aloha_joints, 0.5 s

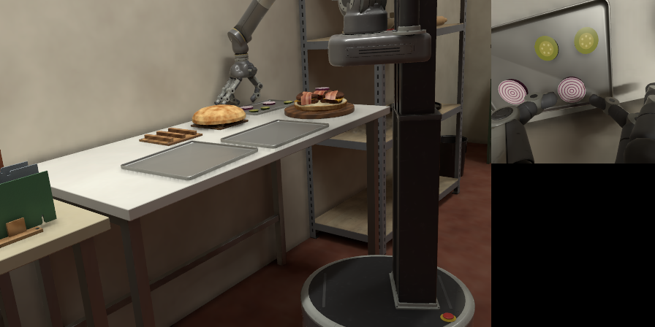R joints 52 67 11 64 -30 58 -94, 543 -503 889, -1 -1 -100, 77 64 -1, 55, tips 0 -40 163, 30 124 157, 0 38 166, -30 123 159. Torso joints 884. Base. Camera 135 1706 1252, 18 -94 -28, -98 -17 -8
[0.902, 1.164, 0.190, 1.119, -0.520, 1.020, -1.635, 0.36, 0.000, -0.040, 0.163, 0.030, 0.124, 0.157, 0.000, 0.038, 0.166, -0.030, 0.123, 0.159, 0.884, 0.000, 0.000, 0.000]

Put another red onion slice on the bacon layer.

[0.894, 1.217, 0.178, 1.080, -0.507, 1.011, -1.587, 0.36, 0.000, -0.041, 0.164, 0.030, 0.124, 0.158, 0.000, 0.037, 0.164, -0.030, 0.125, 0.157, 0.884, 0.000, 0.000, 0.000]
